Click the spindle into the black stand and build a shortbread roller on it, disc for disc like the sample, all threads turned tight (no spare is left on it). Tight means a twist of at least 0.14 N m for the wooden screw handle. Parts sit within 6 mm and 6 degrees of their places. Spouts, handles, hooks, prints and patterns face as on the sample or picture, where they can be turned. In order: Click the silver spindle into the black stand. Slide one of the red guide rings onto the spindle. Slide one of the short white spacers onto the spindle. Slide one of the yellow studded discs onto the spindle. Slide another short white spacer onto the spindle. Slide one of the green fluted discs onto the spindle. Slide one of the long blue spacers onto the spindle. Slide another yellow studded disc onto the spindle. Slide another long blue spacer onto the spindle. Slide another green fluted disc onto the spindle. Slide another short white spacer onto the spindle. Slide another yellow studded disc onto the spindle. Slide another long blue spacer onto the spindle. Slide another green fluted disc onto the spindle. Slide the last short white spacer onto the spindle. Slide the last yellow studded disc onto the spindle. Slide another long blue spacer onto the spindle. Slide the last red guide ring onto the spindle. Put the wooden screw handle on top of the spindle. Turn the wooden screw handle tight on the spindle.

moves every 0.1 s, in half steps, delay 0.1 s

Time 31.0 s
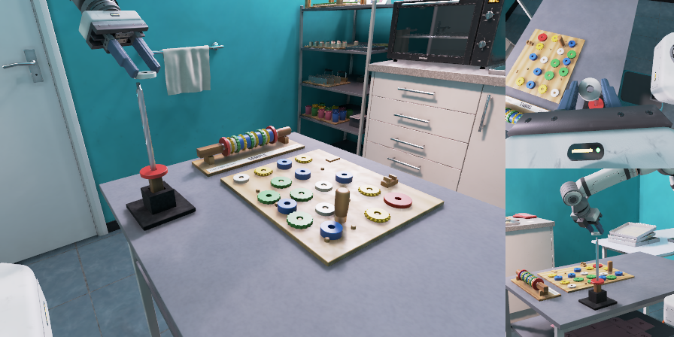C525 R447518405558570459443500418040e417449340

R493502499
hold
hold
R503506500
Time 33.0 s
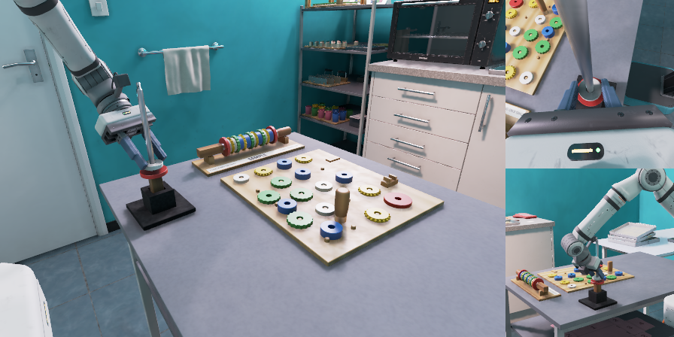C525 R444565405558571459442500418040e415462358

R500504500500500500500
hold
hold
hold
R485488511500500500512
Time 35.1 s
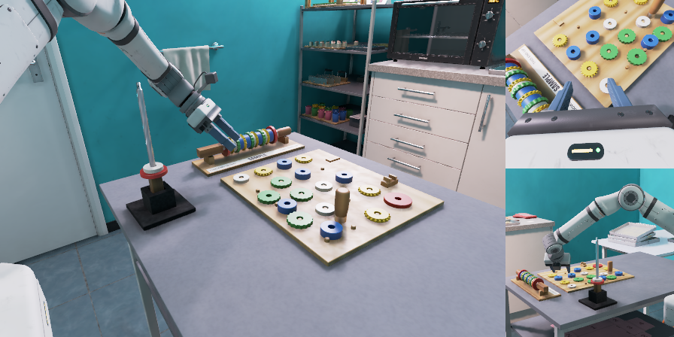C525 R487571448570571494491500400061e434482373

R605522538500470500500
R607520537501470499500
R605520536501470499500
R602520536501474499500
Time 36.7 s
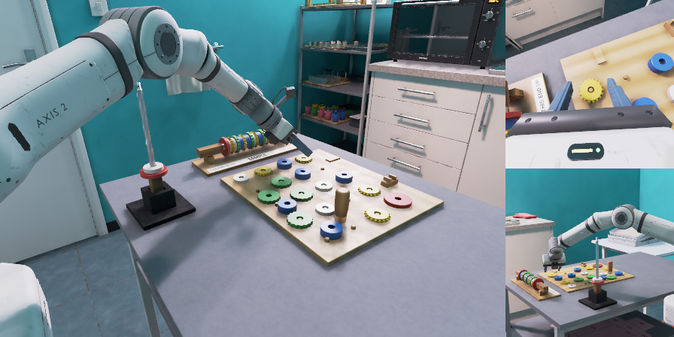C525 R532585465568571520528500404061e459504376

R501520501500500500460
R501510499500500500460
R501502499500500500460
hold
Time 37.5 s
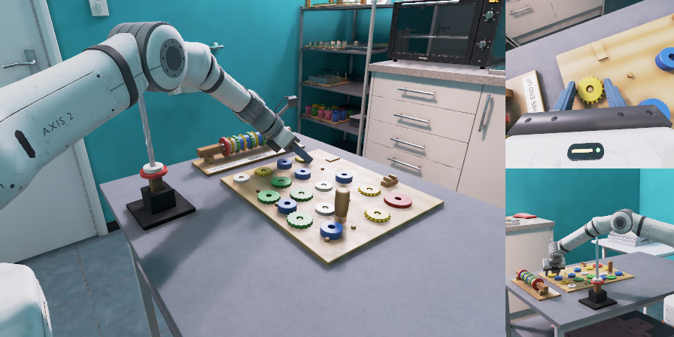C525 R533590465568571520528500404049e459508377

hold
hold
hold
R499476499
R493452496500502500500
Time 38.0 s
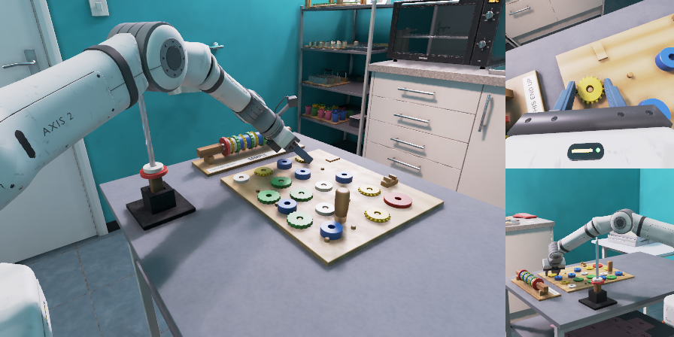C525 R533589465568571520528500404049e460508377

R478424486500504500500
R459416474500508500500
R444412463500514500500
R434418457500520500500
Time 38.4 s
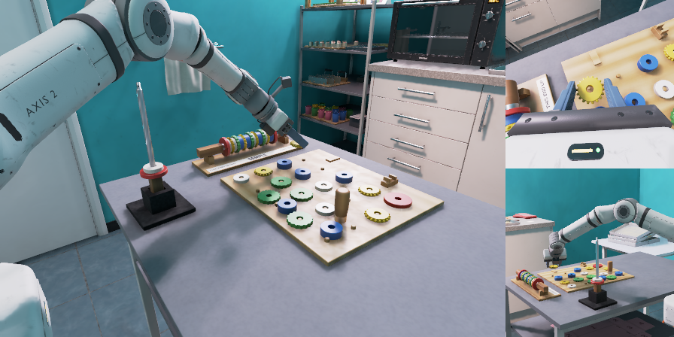C525 R528574462569571517524501403049e456496374

R430426453499522501500
R428430451499524501500
R427432450499524501500
R424432450500524500500
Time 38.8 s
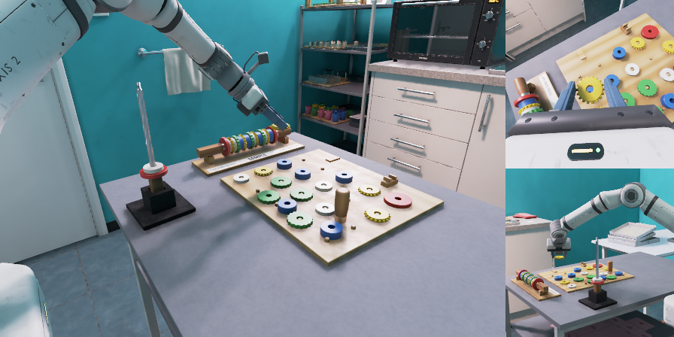C525 R514559452570571507509501400049e447480368

R424432450500524500500
R424432450497524500500
R424434450497524500500
R424432450499524501500
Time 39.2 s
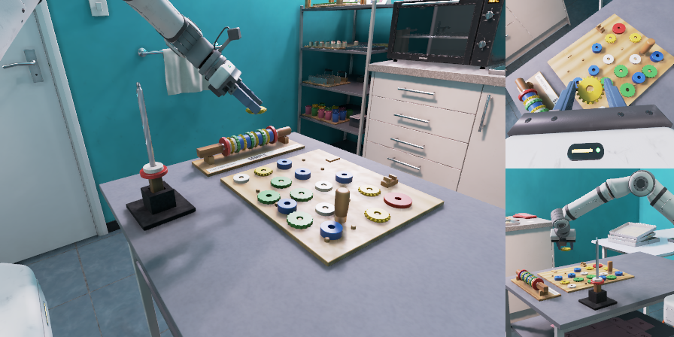C525 R499545441571571495493500400049e438468362

R422432449500524500500
R422434449499524501500
R419438449499524501500
R418442448499524501500
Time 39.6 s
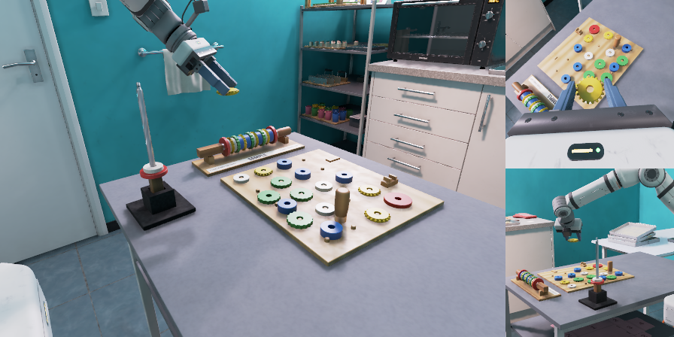C525 R483531431569571484477500403049e430460354

R415448445500524500500
R412452445500524500500
R409462442499524501500
R406472443499522501500
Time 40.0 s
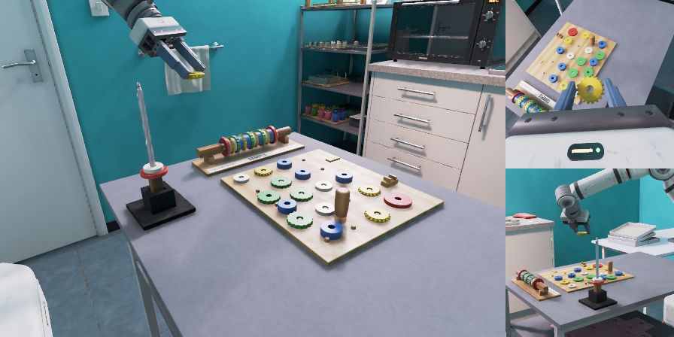C525 R466520419565571473461501408049e423453347

R406486443499520501500
R411496447499516501500
R433504458
R456506474
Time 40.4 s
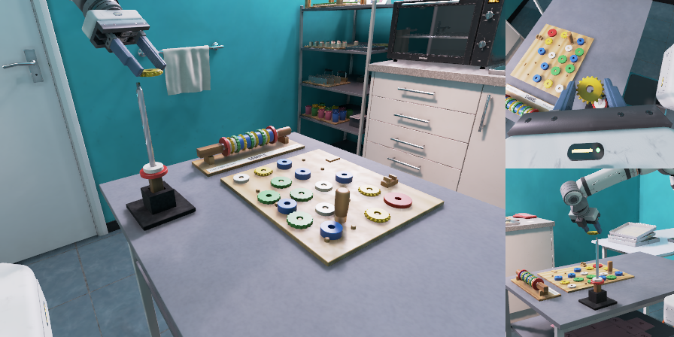C525 R448518407561571465450500413049e417449340

R478506488500502500500
R491502498500502500500
hold
hold
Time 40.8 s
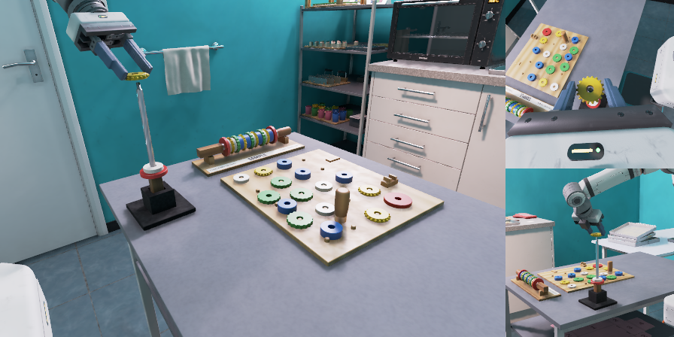C525 R444518405561571464449500414049e415447338

R504508498
R506516497
R504526498
R501532501500502500500
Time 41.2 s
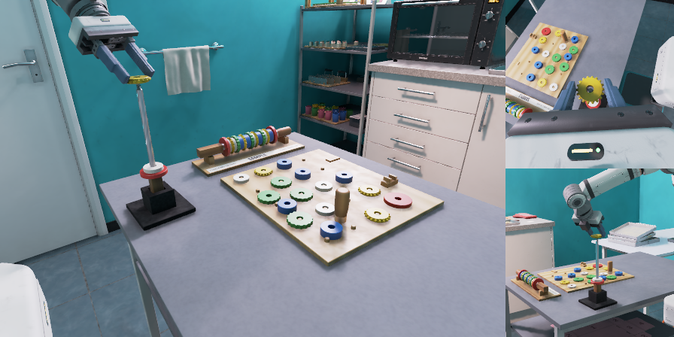C525 R445521405561571464449500414049e415448338

R500544500500504500500
R500558500500506500500
R500576500500510500500
R499594501500512500500
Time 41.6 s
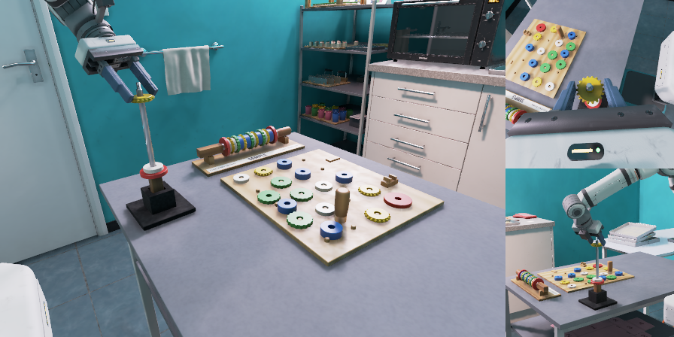C525 R445531405560571462446500416049e415450342

R500604500500514500500
R499604499501514501500
R500596500501512501500
R500586500501508501500
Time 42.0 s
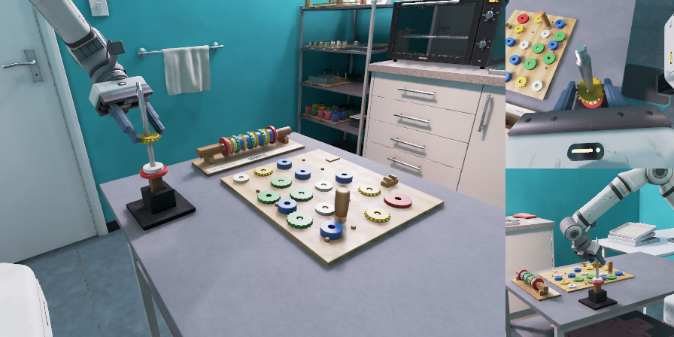C525 R444552405556571456438500421049e416457352

R500564500500506500500
R500540500500502500510
R500518500
hold
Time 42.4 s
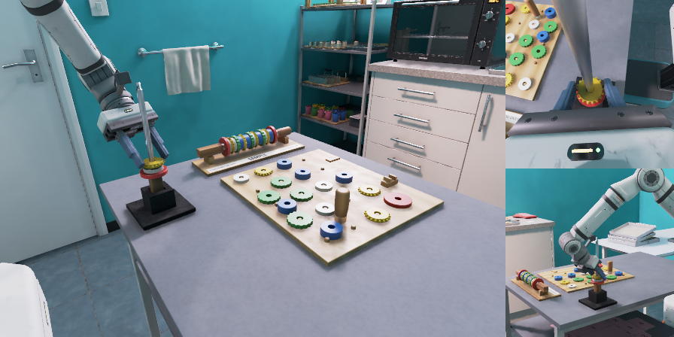C525 R444564404554571455436500423049e416463359

hold
hold
hold
R484490515
R468482530500500500492
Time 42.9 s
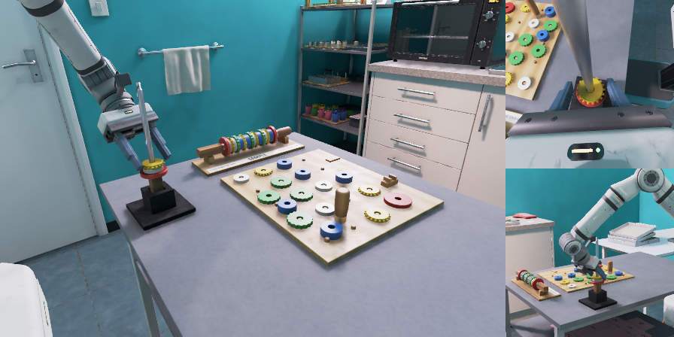C525 R444564404554571455436500423059e416463359

R457476545
R465476554
R503486559500498500500
R546500560500494500500
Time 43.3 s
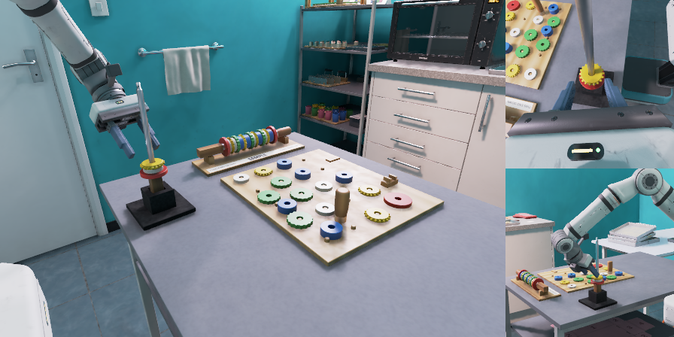C525 R437560413554571455436500423051e413467362

R582512552500494500500
R599518543500492500500
R606522531500492500500
R609524520500492500500
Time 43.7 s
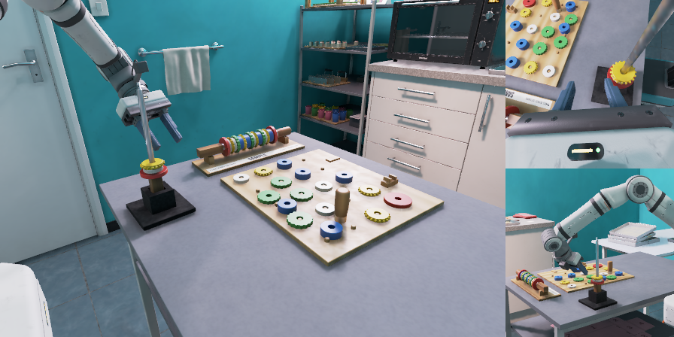C525 R451561424556571457439500421051e419474369

R612524510501492499500
R612524504501490499500
R612524498501490499500
R612524496500492500500
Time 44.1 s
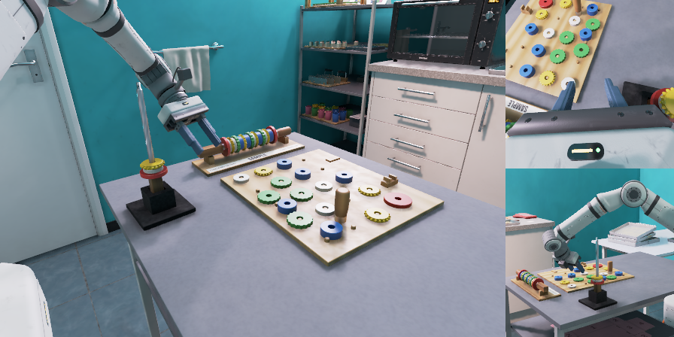C525 R474566427558571460444500417051e430478371

R611522493500492500500
R611522493501492499500
R610522491501490499500
R609522490500490500500
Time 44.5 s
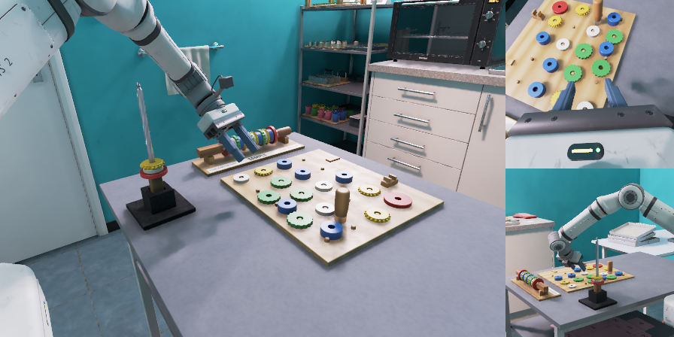C525 R497571427560571463448500414051e441482371

R610522489500492500500
R610522489501492499500
R608522487501492499500
R600520488
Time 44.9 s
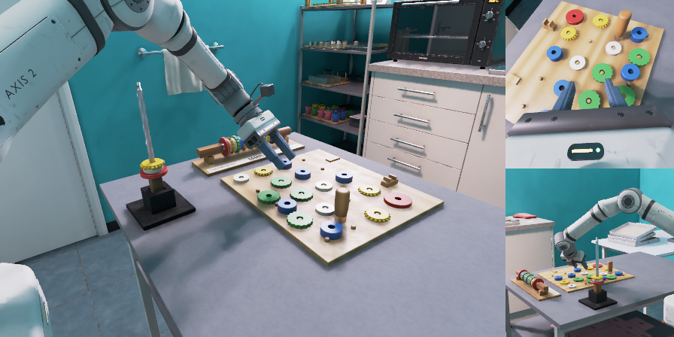C525 R520576425562571467453500412051e453487370

R576516490500496500500
R549510493
R521504497
hold
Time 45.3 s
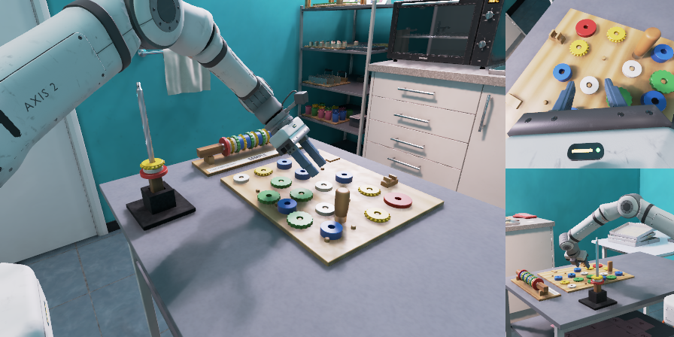C525 R536580423563571469456499410051e462492369

R500500500
hold
R501500499
R507512495
R512524492
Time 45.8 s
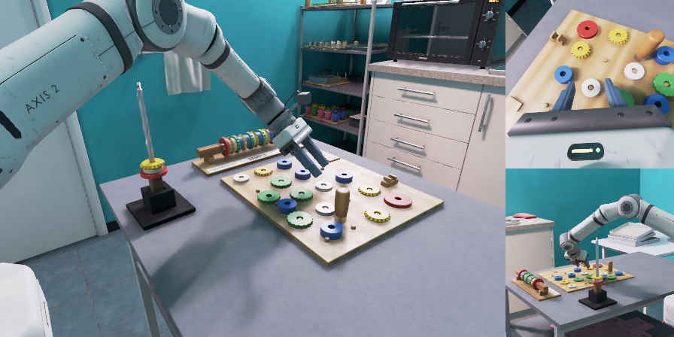C525 R537580423563571469456500410051e462493369

R514536491
R510538495
R504532498
R500520500500500500460
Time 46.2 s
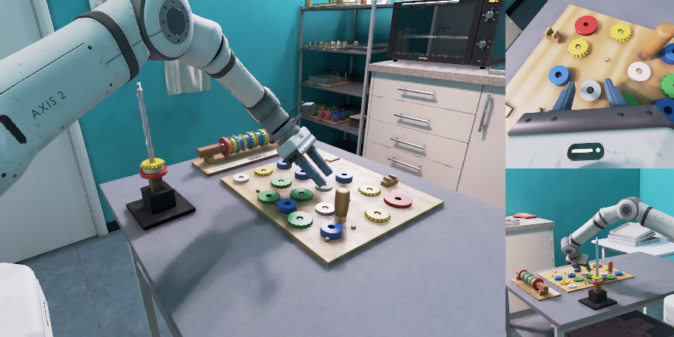C525 R540587422563571469456500410051e464497370

R500508500500500500460
R501502499501500499460
R501500499501500499460
R501500499500500500490
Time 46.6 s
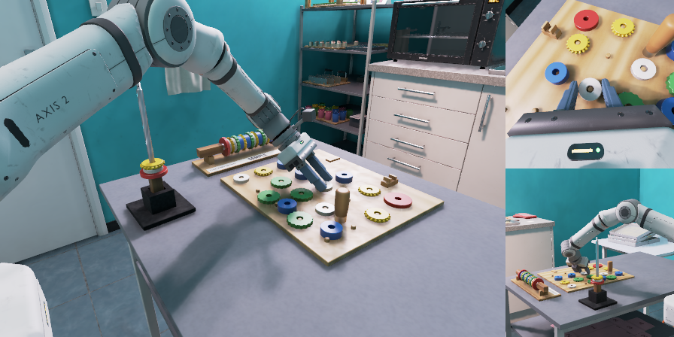C525 R540589422564571469456500410041e465498370

R500500500500500500490
R500500500500500500490
hold
hold
hold
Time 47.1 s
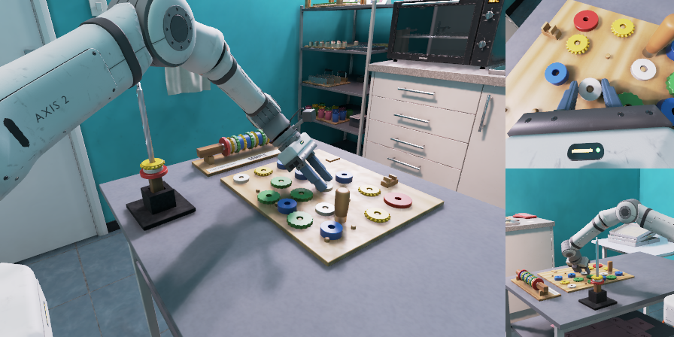C525 R540589421564571469456500410041e465498370

R500474500
R497444500
R486412498500502500500
R470400494
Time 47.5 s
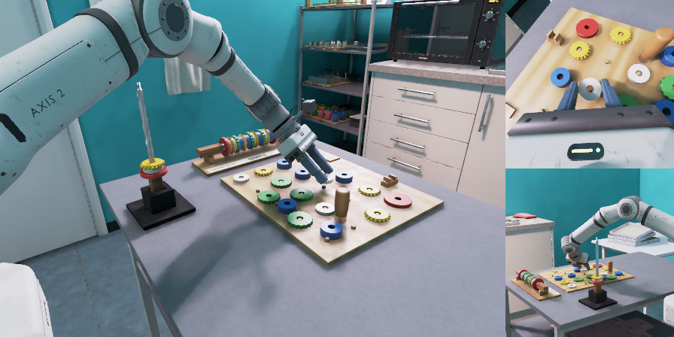C525 R539579421563571469456500410041e463492368

R453396493500504500500
R440400489500504500500
R427410488500506500500
R419418489499506501500
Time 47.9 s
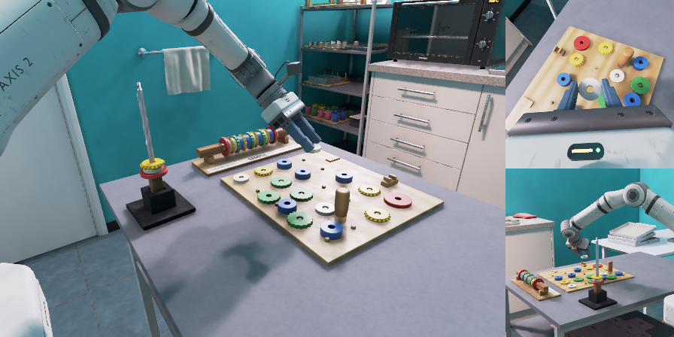C525 R527559419563571468454501411041e455477363

R413424486499506501500
R409430485
R406432485500506500500
R406432485
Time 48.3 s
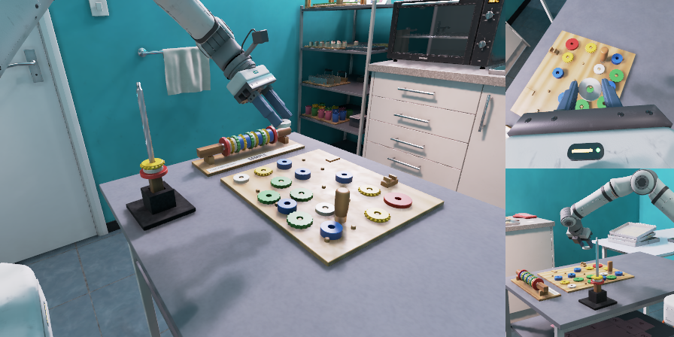C525 R511546417562571466451500413041e447467358

R406432485500506500500
R406432485499506501500
R403436485499506501500
R403440485500506500500
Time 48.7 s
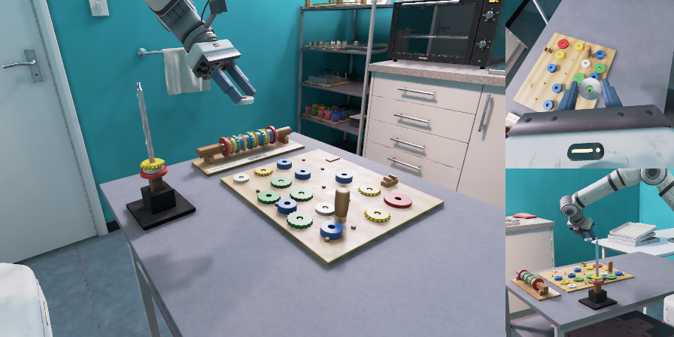C525 R492532413560571463448500415041e436458351

R399444484500506500500
R396450484499506501500
R393460484499506501500
R390470485
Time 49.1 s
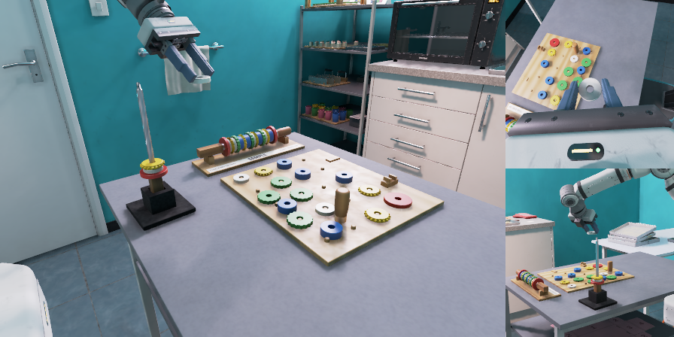C525 R471521410559571461445500417041e427452345

R389484483500504500500
R394496483500504500500
R419504489
R447506493499502501500
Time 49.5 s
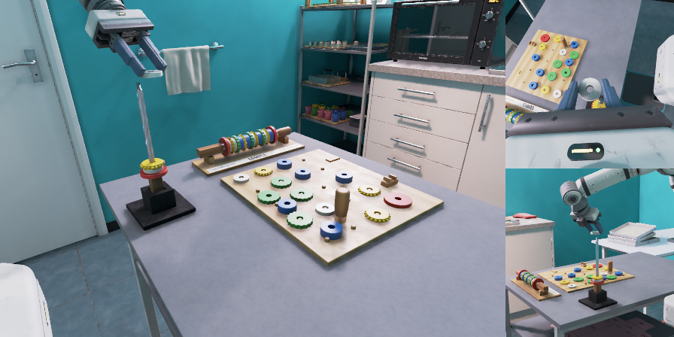C525 R447518405559570460443501418041e417449340

R476504497
R491502498
hold
hold
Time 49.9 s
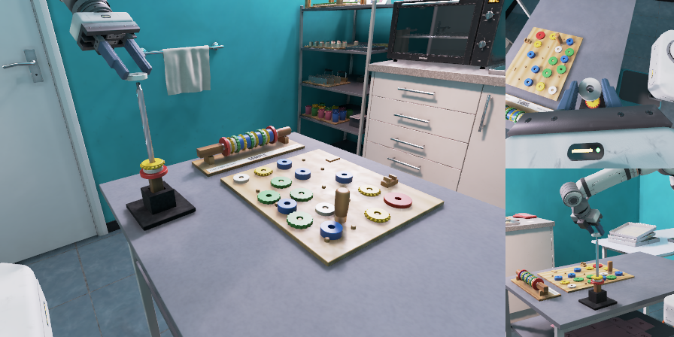C525 R444518405558571459442500418041e416449340

R503508500
R506518500
R503526500
R500530500
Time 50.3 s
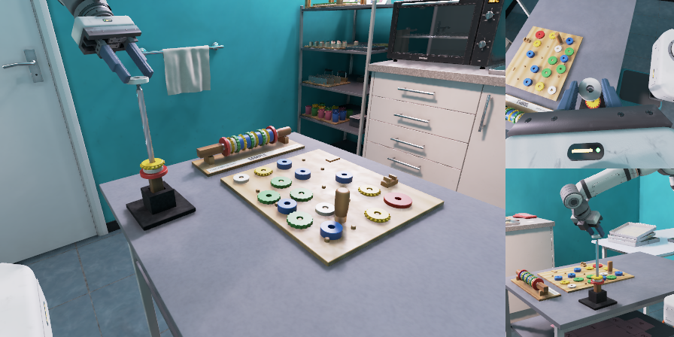C525 R444521405558571459442500418041e416449341

R500540500
R500552500
R500572500
R500590500
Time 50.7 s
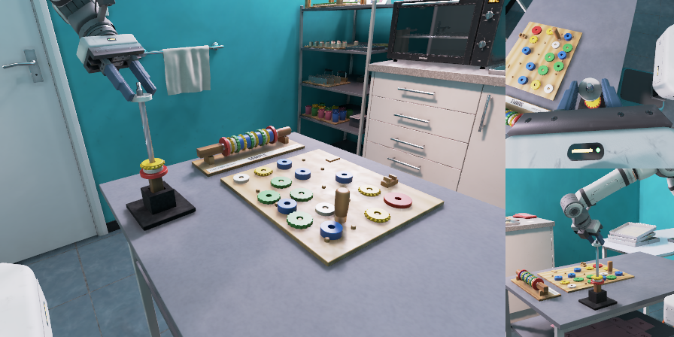C525 R444530405558571459442500418041e416451343

R500600500
R501600501
R499592501
R500582500
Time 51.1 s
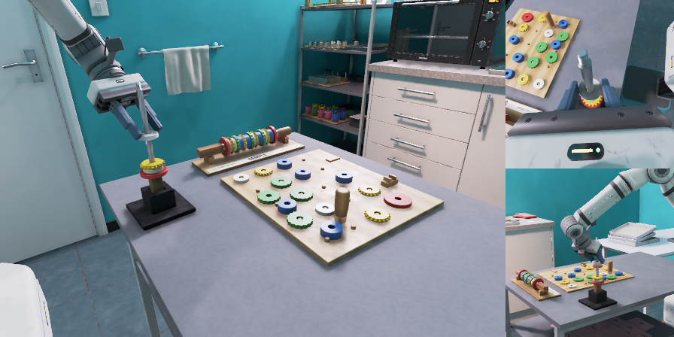C525 R444550405558570459442500418041e416456351

R500560500
R500538500501500501510
R500516500501500501508
R500504500500500500500
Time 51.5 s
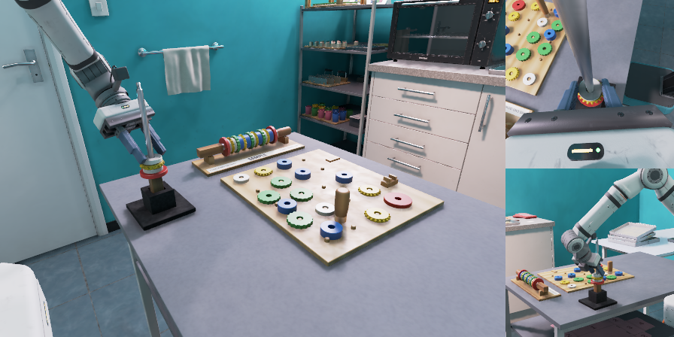C525 R444562405558571459442500418042e415461356

hold
hold
hold
R484492512500500500514
R467484524
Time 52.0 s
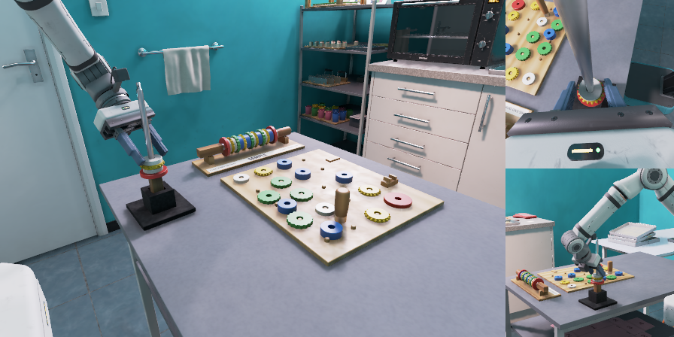C525 R444562405558571459442500418049e415461357

R455476538
R460474547
R492484554
R533498556
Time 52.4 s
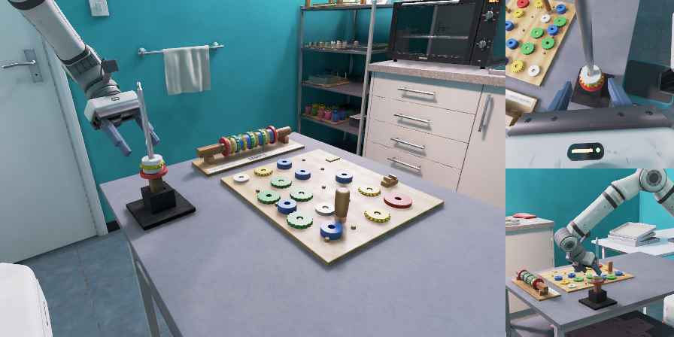C525 R436557413558571459442500418063e412465361

R571510553500502500500
R589518545
R599524527
R604526507501502499500
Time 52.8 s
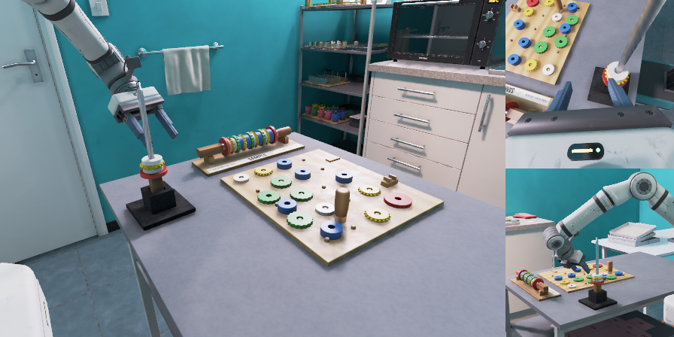C525 R448559423557571458442500419063e417471366

R603528485
R599528471
R596526460500500500500
R594526453
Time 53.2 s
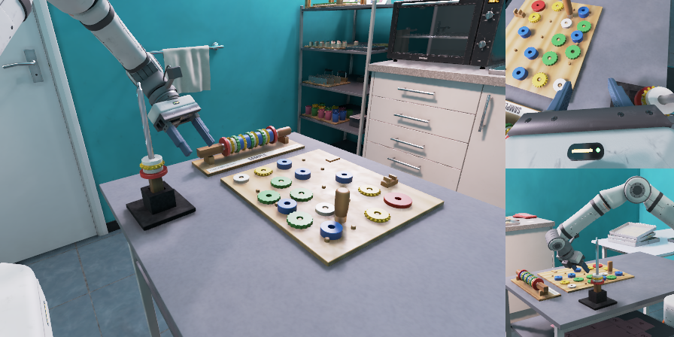C525 R469565422557570458441500420063e428473368

R591528447500502500500
R588526442
R585526439
R583526438501502499500
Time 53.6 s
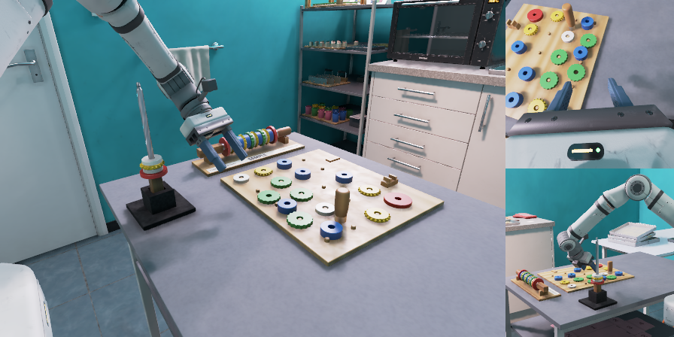C525 R488570411556571457440500420063e438472365

R583526435
R581524433500502500500
R579522434
R573522440
